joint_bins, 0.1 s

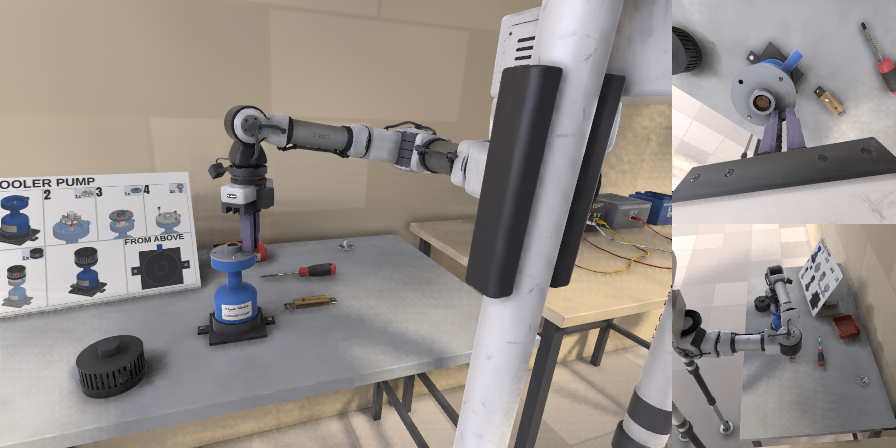R joints 13 89 -82 111 -89 98 -133, 585 310 182, 0 0 -100, 77 -63 0, 8. Torso joints 681. Base. Camera -93 407 441, 88 -36 -31, -36 -93 4

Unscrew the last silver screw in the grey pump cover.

128 128 128 128 128 128 102 53 128 128 128 128
